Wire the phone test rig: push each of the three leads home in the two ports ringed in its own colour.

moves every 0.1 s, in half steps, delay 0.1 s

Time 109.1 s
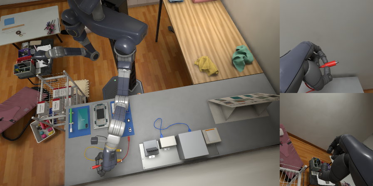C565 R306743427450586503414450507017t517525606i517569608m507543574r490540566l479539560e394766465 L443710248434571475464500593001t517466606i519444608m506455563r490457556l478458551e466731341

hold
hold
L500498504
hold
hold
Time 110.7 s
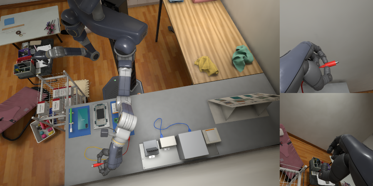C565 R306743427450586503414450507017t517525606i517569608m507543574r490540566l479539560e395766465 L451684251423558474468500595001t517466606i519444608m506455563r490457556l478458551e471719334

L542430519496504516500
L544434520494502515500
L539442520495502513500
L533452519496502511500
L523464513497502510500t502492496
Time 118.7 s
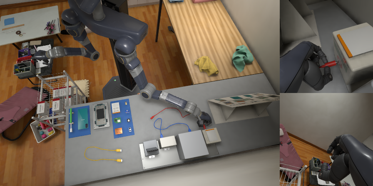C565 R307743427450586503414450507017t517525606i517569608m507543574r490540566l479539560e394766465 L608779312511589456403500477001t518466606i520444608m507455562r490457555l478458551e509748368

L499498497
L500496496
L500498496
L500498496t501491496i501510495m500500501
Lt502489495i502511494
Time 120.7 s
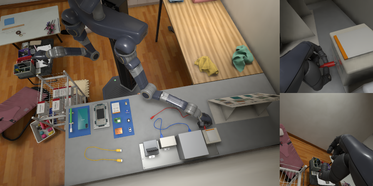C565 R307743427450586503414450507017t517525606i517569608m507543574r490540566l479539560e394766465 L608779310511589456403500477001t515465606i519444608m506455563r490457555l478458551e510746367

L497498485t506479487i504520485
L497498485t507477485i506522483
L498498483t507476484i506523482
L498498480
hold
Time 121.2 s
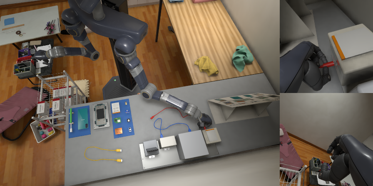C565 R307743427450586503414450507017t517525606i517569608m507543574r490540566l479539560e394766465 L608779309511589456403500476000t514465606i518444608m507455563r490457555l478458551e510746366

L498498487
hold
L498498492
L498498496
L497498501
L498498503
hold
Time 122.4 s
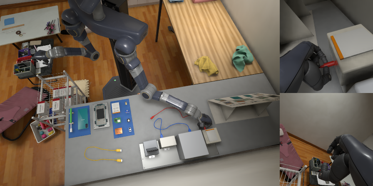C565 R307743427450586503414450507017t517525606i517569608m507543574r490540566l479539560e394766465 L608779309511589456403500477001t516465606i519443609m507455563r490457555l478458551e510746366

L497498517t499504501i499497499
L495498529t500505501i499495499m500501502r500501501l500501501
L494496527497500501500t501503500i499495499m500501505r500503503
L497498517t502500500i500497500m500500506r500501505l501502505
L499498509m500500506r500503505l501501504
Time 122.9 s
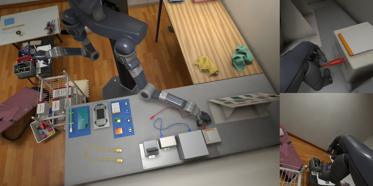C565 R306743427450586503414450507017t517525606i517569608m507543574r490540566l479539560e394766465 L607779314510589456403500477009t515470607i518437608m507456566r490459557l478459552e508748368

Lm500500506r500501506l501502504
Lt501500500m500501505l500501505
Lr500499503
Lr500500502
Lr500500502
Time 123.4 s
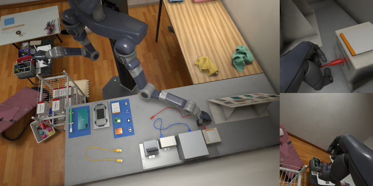C565 R307743427450586503414450507017t517525606i517569608m507543574r490540566l479539560e394766465 L607779314510589456403500477008t517469607i518436608m507456574r490460564l478461559e508749369

hold
Lt500503500i499497500m500500501
L500494504t500506501i499495500
L497488510t500506500
L493478517500504500500t500503500
L485470522500508500500t500501499
L472466528498516499500
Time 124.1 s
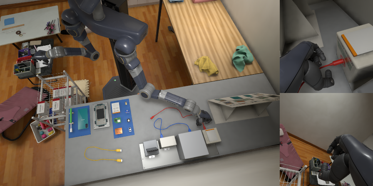C565 R307743427450586503414450507017t517525606i517569608m507543574r490540566l479539560e394766465 L606776316510589456402500478016t517475607i517432608m507456574r490460566l478461559e508749369

L458466529498524499500
L444472530500530500500e480526535
L431476527500536500500
L421482529499538502500
L413486526499538502500
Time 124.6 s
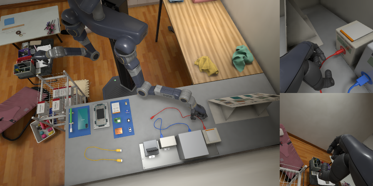C565 R307743427450586503414450507017t517525606i517569608m507543574r490540566l479539560e394766465 L593769323500589454400501501016t517475606i517431608m507456575r490460566l478461559e502756377

L407488525500538500500
L401492524502538501500
L399498523501538503500
L399502520499538502500
L400504521499538502500
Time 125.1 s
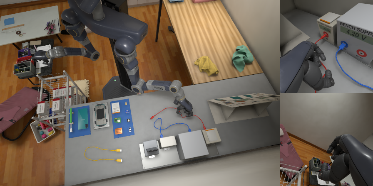C565 R306743427450586503414450507017t517525606i517569608m507543574r490540566l479539560e394766465 L567766329484589458406500535016t517475606i517431608m507456575r490460566l478461559e491762387

L401508519499538502500
L405512517501536503500
L410514515501536503500
L418516515499538502500
L428520514499538502500
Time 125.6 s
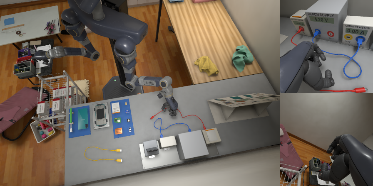C565 R306743427450586503414450507017t517525606i517569608m507543574r490540566l479539560e394766465 L540769334471589465424500565016t517475606i517431608m507456575r490460566l478461559e479766398

L440520512499534502500
L456516509500528500500
L471512506502520501500
L484508504502512501500
L492504502499506502500
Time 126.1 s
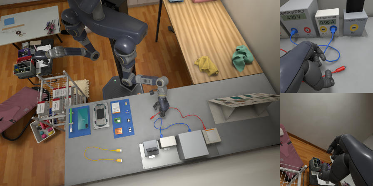C565 R306743427450586503414450507017t517525606i517569608m507543574r490540566l479539560e394766465 L525773337462589475445500584016t517475606i517431608m507456575r490460566l478461559e473766403

hold
L501500503500500500500
hold
hold
L498506499500498500500
L494516494500496500500
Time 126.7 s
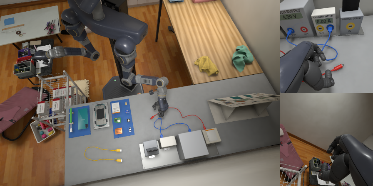C565 R306743427450586503414450507017t517525606i517569608m507543574r490540566l479539560e394766465 L524774337461589476447500585016t517475606i517431608m507456575r490460566l478461559e473766404

L485534489500490500500
L479548484500486500500
L480552486501488498500
L485548489499490497500
L494538494
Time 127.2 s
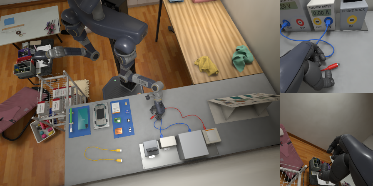C565 R306743427450587503414450507017t517525606i517569608m507543574r490540566l479539560e394766465 L520785333464589473440500580016t517475606i517431608m507456575r490460566l478461559e466765411

L498530499500498500500
L499520502
L499512502
Li500499500
hold
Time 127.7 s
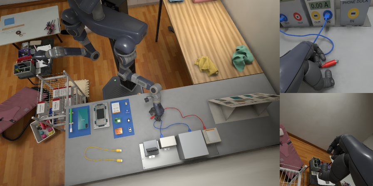C565 R306743427450586503414450507017t517525606i517569608m507543574r490540566l479539560e394766465 L519791333465589472438500579016t517475606i517432608m507456575r490460566l478461559e464764415

hold
Lt500496500i500504500
hold
hold
Lt500497500i501505500
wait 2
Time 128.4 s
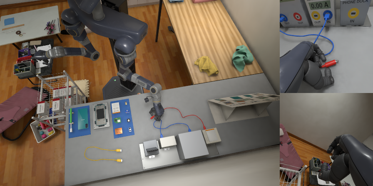C565 R306743427450587503414450507017t517525606i517569608m507543574r490540566l479539560e394766465 L519791333465589472438501579010t518471606i518435607m507456575r490460566l478461559e464765415

Lt499498501i500505501
hold
Lt499498500i500505500
Lt500497500i501506500
Lt500497500
Lt500497500i501505500
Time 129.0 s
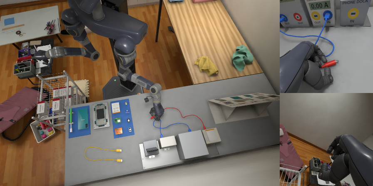C565 R306743427450586503414450507017t517525606i517569608m507543574r490540566l479539560e394766465 L519791332465589472438501579004t518468606i518441608m507456575r490460566l478461559e464765415

Lt500498499i500503498
L499506502t500492496i501509495m500500497r500500498l501499498
Lt501486492i502515491r500500497
Lt501484491i503516490m500500497l501499497
Lt502485492m500500497r500500497
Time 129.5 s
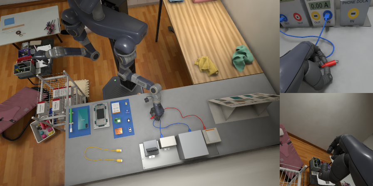C565 R306743427450587503414450507017t517525606i517569608m507543574r490540566l479539560e394766465 L519791332465589472438501579001t518465605i519443608m507456572r490460564l479460558e464765415

Lm500500497r500500497l500500498
Lt502485492m500500497l500500498
Lm500500497r500500497l500500498
hold
L501502503m500500497r500499497l500499498
L501494503
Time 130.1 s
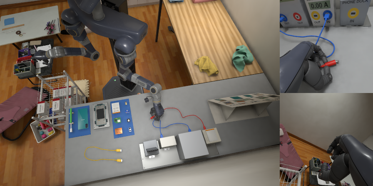C565 R306743427450586503414450507017t517525606i517569608m507543574r490540566l479539560e394766465 L519791332465589472438501579000t518465606i520443608m507456567r491460559l479460554e464765415

L501482503t502485492m500500497l500499498
L501466503499498502500t502486492i502515491r499499498l500499498
L503452502499496502500t501490495i501511494m500499498
L510446499500490500500t501493497i501508496m500499498
L518446497500480500500r500498499
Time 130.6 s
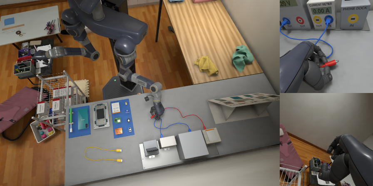C565 R306743427450586503414450507017t517525606i517569608m507543574r490540566l479539560e394766465 L519784333465589472437500578000t518465606i519444608m507456564r490459556l478458551e465765413

L526450494500472500500
L536458493500466500500
L544468491500464500500
L550478489499464502500
L555486488499464502500
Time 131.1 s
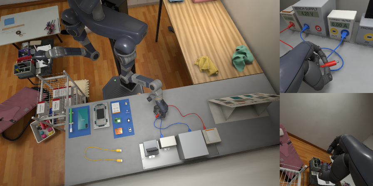C565 R306743427450586503414450507017t517525606i517569608m507543574r490540566l479539560e394766465 L528772330474589463419500559001t518465606i519444608m507455562r490457555l478458551e470766408

L556494486498464499500
L557500484499462497500
L558506480500462500500
L558512476500464500500t501492496i501509495
L557516473500464500500t501493497i501508496e528498472
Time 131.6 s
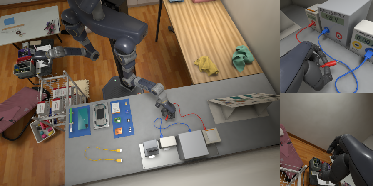C565 R306743427450586503414450507017t517525606i517569608m507543574r490540566l479539560e394766465 L544771325487589456404500527001t518465606i519444608m507455562r490457555l478458551e476766401

L555518469498462499500t501491496i501510495
L549520466498462499500t501492496i501509495
L539522460500466500500t501491496i501510495
L531518462500472500500t502489495i502511494
L520512472498480499500t502490495
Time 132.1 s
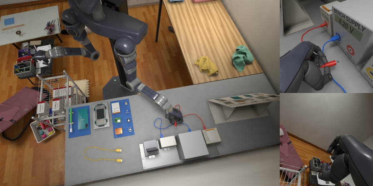C565 R306743427450586503414450507017t517525606i517569608m507543574r490540566l479539560e394766465 L558777316503589454400500494001t518466606i519444608m507455562r490457555l478458551e483765391

L511506485498486499500t501493496i500508495
Lt501492496
Lt502492496
hold
hold
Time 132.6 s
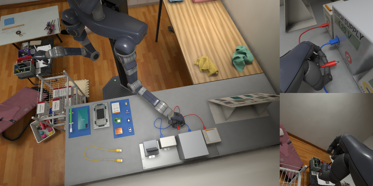C565 R306743427450586503414450507017t517525606i517569608m507543574r490540566l479539560e394766465 L562779311508589454402500483001t517466606i519444608m507455562r490457555l478458551e485763387

hold
hold
L504500493504500500500
L507500483506500501500
L506500478
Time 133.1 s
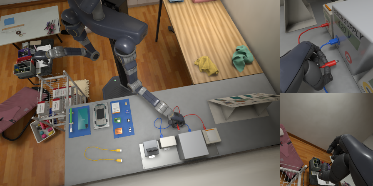C565 R306743427450586503414450507017t517525606i517569608m507543574r490540566l479539560e394766465 L562779311508589455402500483001t518466606i519444608m507455562r490457555l478458551e486763386

L505498480
L504498484
L502498489
L501498494
L500498496
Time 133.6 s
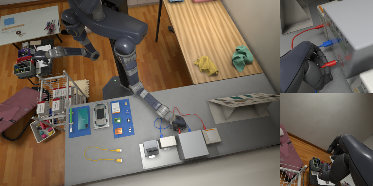C565 R306743427450586503414450507017t517525606i517569608m507543574r490540566l479539560e394766465 L563779305507590457402500483001t518466606i519444608m507455562r490457555l478458551e488762382

L500498496
L500498496
L500496496
L500498496t501491496
Lt502490495i502510495
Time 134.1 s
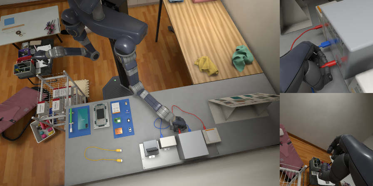C565 R306743427450586503414450507017t517525606i517569608m507543574r490540566l479539560e394766465 L563779304508590457402500483001t518466606i519444608m507455562r490457555l478458551e489761381

Lt502488494i502511494
Lt502487493i502513493
L499498497t503485492i503514491
Lt503484491i503515490
hold
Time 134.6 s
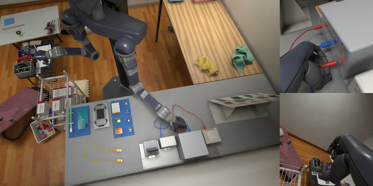C565 R306743427450586503414450507017t517525606i517569608m507543574r490540566l479539560e394766465 L564779304508590457402500482001t517465606i519444608m507455562r490457555l478458551e489761381

hold
L499500495
L499498490t504478486i505521485m500500501
L500498488t504476485i505522484
L499498486t504476484i505522483
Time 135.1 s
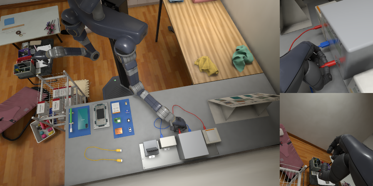C565 R306743427450586503414450507017t517525606i517569608m507543574r490540566l479539560e394766465 L564779303508590457402500482001t517465606i519444608m507455562r490457555l478458551e489761380

L497498485t505476484
L497498482
L498498480
L499496478
L499498481
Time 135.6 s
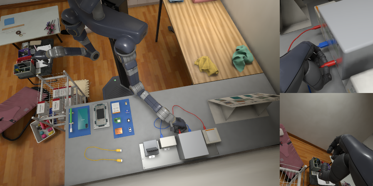C565 R306743427450586503414450507017t517525606i517569608m507543574r490540566l479539560e394766465 L564779302508590457402500482000t517464605i519444608m507455563r490457555l478458551e489760379

L497498482
hold
L498498483
L499498486
L499498490
L499498495
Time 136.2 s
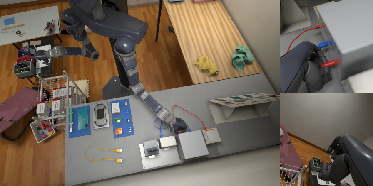C565 R306743427450586503414450507017t517525606i517569608m507543574r490540566l479539560e394766465 L564779302508590457402500482000t516464605i518444608m507455563r490457555l478458551e489760379

L498498496
L498498496
L498498496
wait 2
L498498499t502487493i503513492
L497498501t499500500i500501500
Lt500502500i500499500
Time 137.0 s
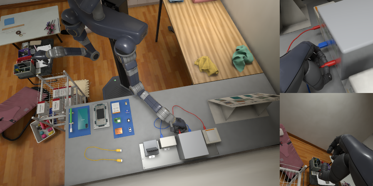C565 R306743427450586503414450507017t517525606i517569608m507543574r490540566l479539560e394766465 L563779302508590457402500482000t517465606i518444608m507455563r490457555l478458551e489760379

L498500503t500503500i500498500
L497498514500498500500t500504501i500497500
L497498526498494499500t500505500i499495499m500501503r500501502l500501501
L497498526498492499500t500502500i499495499m500500506r500504503l500500503
L497498517498492499500i500497500m500500506r500501505l500501503
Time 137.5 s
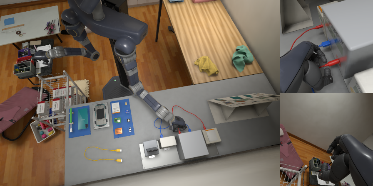C565 R306743427450586503414450507017t517525606i517569608m507543574r490540566l479539560e394766465 L563779305509590456402500480008t517470606i518438608m507456565r490457556l478459552e488761381

L499500509m500500506r500501504l501502506
Lt501499500i500501500m500501505r500500507
Lm500501504l500500503
Ll500500502
Lt500504500i500496499
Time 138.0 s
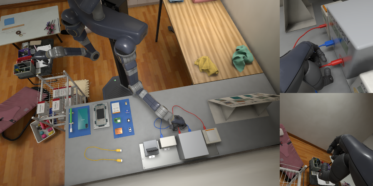C565 R306743427450586503414450507017t517525606i517569608m507543574r490540566l479539560e394766465 L563779306511589456403500477008t518469606i518437608m507457573r490460565l478460558e487762382

L499492506t499506501i499494500m500500501r500500501
L497486510l501500501
L495478518501502498500t499503500
L492468523504506498500
L488456530507512495500
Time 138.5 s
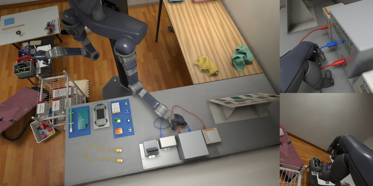C565 R306743427450586503414450507017t517525606i517569608m507543574r490540566l479539560e394766465 L562776309511590457402501479016t517475607i517431608m507457574r490460566l479461559e487762383

L484448537512516491500
L477446540514522487500
L472446541515526486500
L469448542514526483500
L467448541514526483500
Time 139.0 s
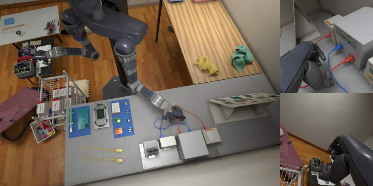C565 R306743427450586503414450507017t517525606i517569608m507543574r490540566l479539560e394766465 L556762319513593465401514498016t517475606i517431608m507457574r490460566l479461559e485763387

L465450540514526483500
L464454539513526482500
L465458537512528479500
L465462537510528478500
L466466536507526479500
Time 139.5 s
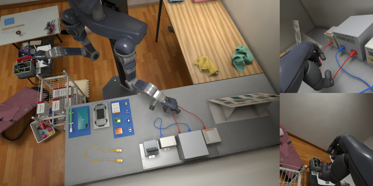C565 R306743427450586503414450507017t517525606i517569608m507543574r490540566l479539560e394766465 L547749329523593473408530525016t517475606i517431608m507457574r490460566l479461559e481765395

L468470532507526479500
L470480529507526479500
L473486526505526480500
L479490525504522481500
L485494519502518485500
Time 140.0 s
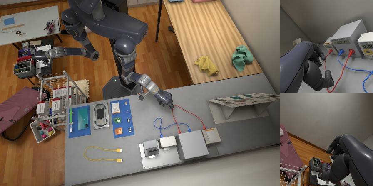C565 R306743427450586503414450507017t517525606i517569608m507543574r490540566l479539560e394766465 L539743337535589471425545548016t517475606i517431608m507457574r490460566l479461559e472766407

L490500513500514488500
L495502509500508493500
L498500503499504497500
hold
hold
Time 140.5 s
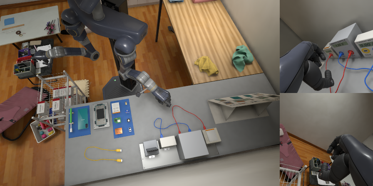C565 R306743427450586503414450507017t517525606i517569608m507543574r490540566l479539560e394766465 L537743339539586468433550555016t517475606i517431608m507457574r490460566l479461559e466765416

hold
L501500503
B500500501
B498502509
B496506523
B493510538
B490513552
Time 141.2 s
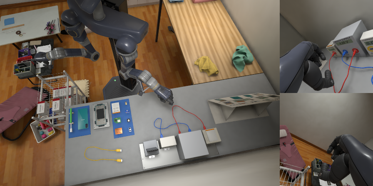C565 R309743421450587501413450503017t517525606i517569608m507543574r490540566l479539560e395766464 L543742344541586470431550552016t517475606i517431608m507457574r490460566l479461559e468765417

B487515562
B486516568
B486516569
B487515566
B488514559
